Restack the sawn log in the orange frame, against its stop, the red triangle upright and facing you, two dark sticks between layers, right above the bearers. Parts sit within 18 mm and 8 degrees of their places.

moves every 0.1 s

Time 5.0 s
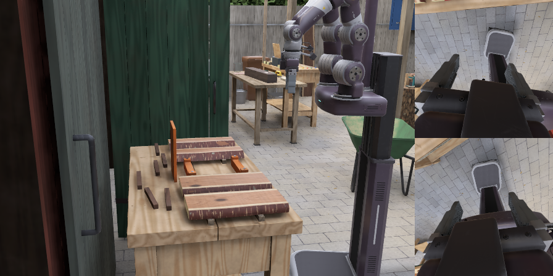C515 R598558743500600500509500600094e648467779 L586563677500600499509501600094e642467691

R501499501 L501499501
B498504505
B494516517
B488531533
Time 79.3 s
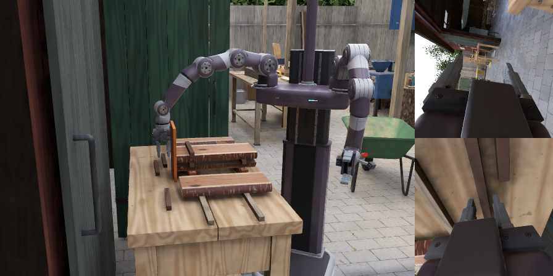C515 R448648722500600500401500483036e497545738 L631630617459505409502600505080e654559661

R501513501
R501507501500500501464
R501502500
R501499500
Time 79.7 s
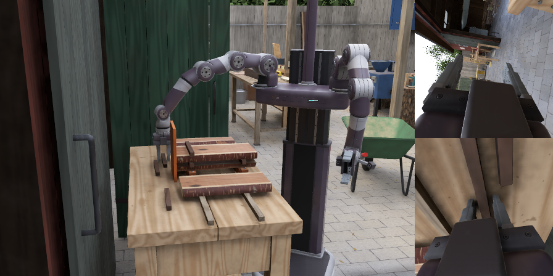C515 R448654722500600499401500484036e497548738 L631630617459505409502600505080e654559661

hold
hold
hold
hold
hold
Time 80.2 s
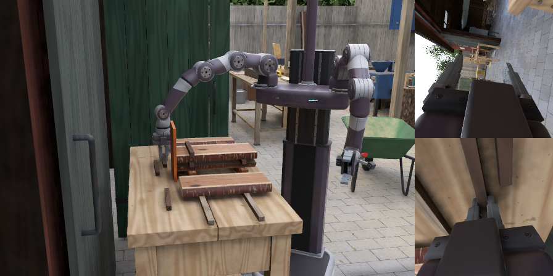C515 R448653722500600499401500484017e497548738 L631630617459505409502600505080e654559661

R506486503
R512473506
R525462510
R539458513
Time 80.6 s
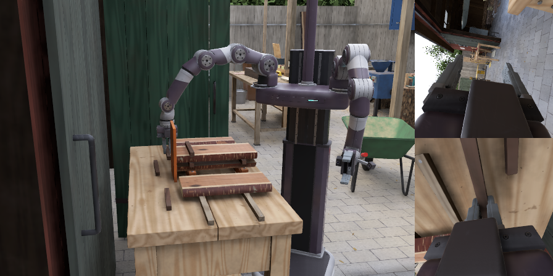C515 R454643725499600499401498484017e498535739 L631630617459505409502600505080e654559661

R549457512
R554460507
R557464500
R558467494
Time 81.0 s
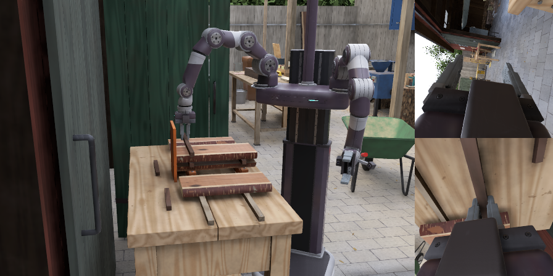C515 R476627726498600499401498484017e507511739 L631630617459505409502600505080e654559661

R558471488
R558473482
R558475476
R556478472
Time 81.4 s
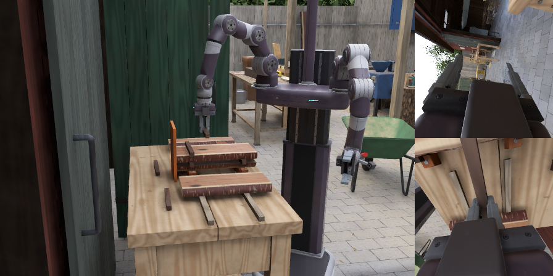C515 R499616717498600500401498484017e522496733 L631630617459505409502600505080e654559661

R555482468
R553486464
R551491460
R549496458
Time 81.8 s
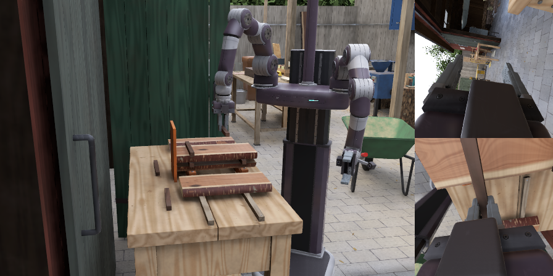C515 R520612701499600500401499484017e537490724 L631630617459505409502600505080e654559661

R545503458500500499500
R538510462
R527516472
R517518483
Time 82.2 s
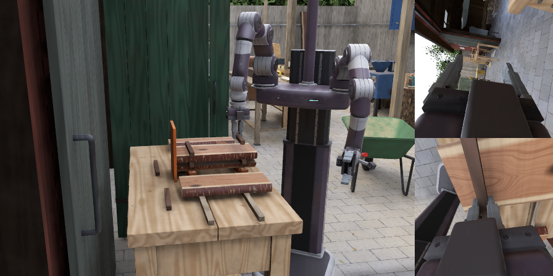C515 R534617687499600501401499484017e546494712 L631630617459505409502600505080e654559661

R508512493
hold
hold
R500499501
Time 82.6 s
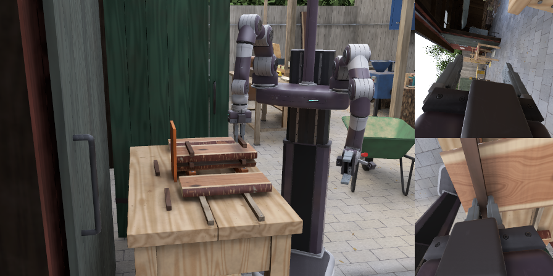C515 R535619686500600500401500484017e547497710 L631630617459505409502600505080e654559661

hold
hold
R499500501
R498500501
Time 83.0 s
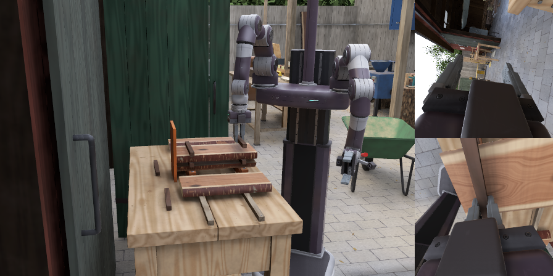C515 R535619685500600500401500484017e547497710 L631630617459505409502600505080e654559661

hold
R500499501
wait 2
R500507501501500500500e500509500
R500514501e499514496
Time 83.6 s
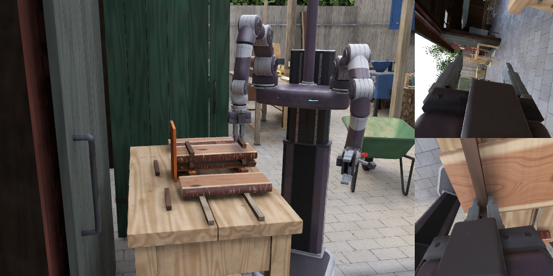C515 R535620685500600500401500484017e546498710 L631630617459505409502600505080e654559661

R500515501501500500500
R500509500
R500506501
R500502501500500500519
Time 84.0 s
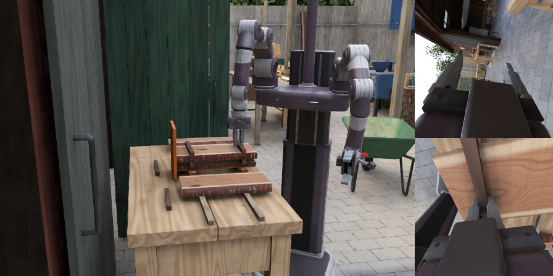C515 R535625685500600501401500484017e546502708 L631630617459505409502600505080e654559661

hold
hold
hold
R500498501
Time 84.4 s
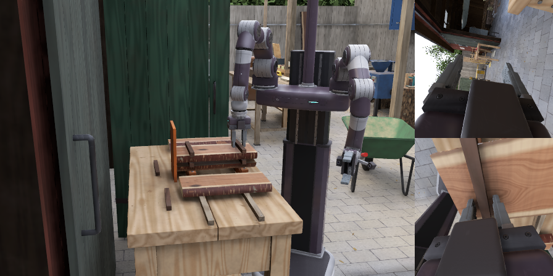C515 R534625685500600502401500484036e546503707 L631630617459505409502600505080e654559661

hold
hold
hold
hold
R500490501
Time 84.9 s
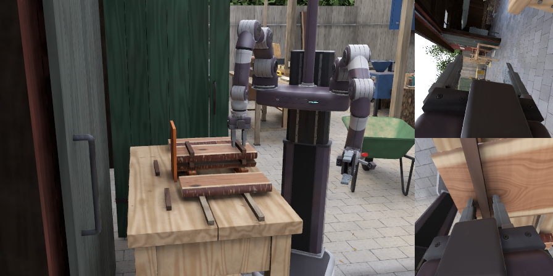C515 R535625685500600502401500484036e546503708 L631630617459505409502600505080e654559661

R500479501500500501540
R501469502500500500540
R501466502500500500540
R500469501500500500514
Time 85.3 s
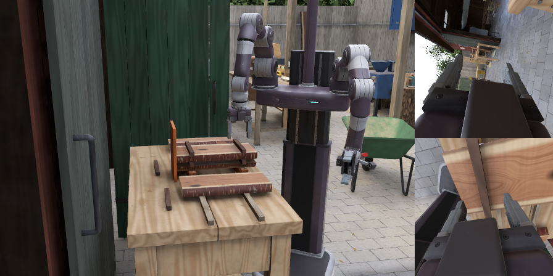C515 R535614685499600501401499484076e548494713 L631630617459505409502600505080e654559661

R500476501
R500487501
R500495501
hold
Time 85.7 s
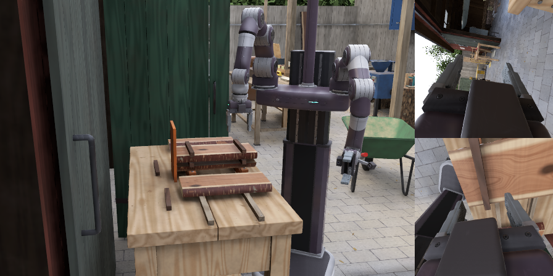C515 R535608685499600501401499484079e550490716 L631630617459505409502600505080e654559661

hold
B500501498
B498504491
B496509481
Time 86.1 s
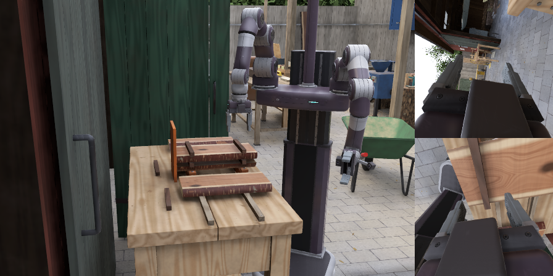C515 R534608687499600502401500485079e550490717 L629630617457505410502600505080e654559661

B494515470
B493519461
B492523452
B491528444
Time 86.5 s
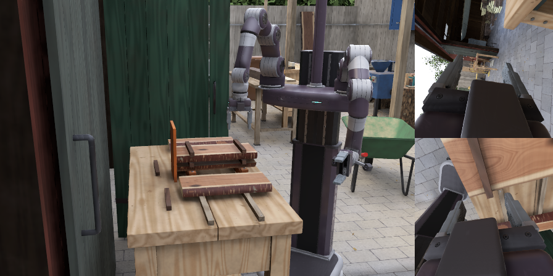C515 R535608695500600501400500495079e554490724 L623630616449505414503600504080e651559657

B489532436
B488534430
B488536426
B487540420
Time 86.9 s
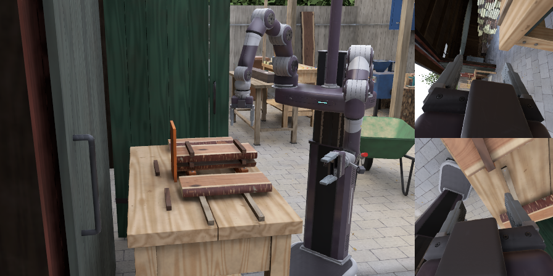C515 R541608714500600501402500518079e564490736 L608630617431505428504600504080e646559651

B487541417
L501500500 B487541416
B487541417
B486541417
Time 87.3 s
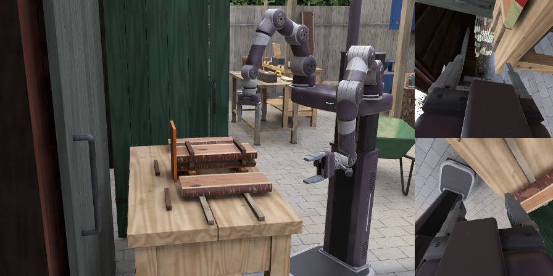C515 R549608729500600502408500539079e579490747 L594630620417505445504600503080e638559645

B487539420
B488537423
B488535429
B489532435
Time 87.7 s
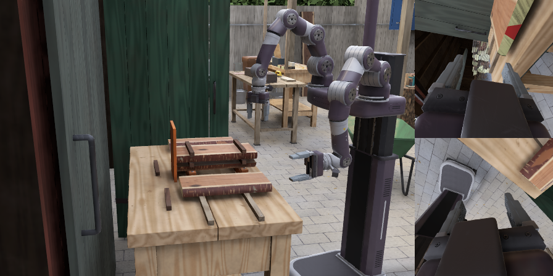C515 R563608745501600501420500560079e594490754 L580630628406505467505600502080e629559642

B490529442
B492524450
B492520458
B494515468
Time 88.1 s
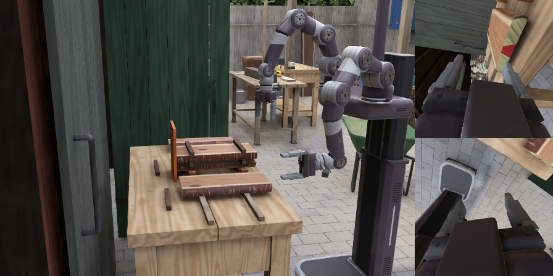C515 R571608751501600502428499570079e605490757 L573630633402505479505600501080e623559641

B496510479
B498505489
hold
hold
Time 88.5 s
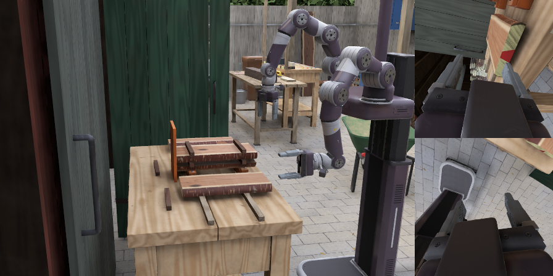C515 R574608753501600501431500573079e609490758 L571630635402505483505600501080e621559640

hold
hold
hold
L493507500
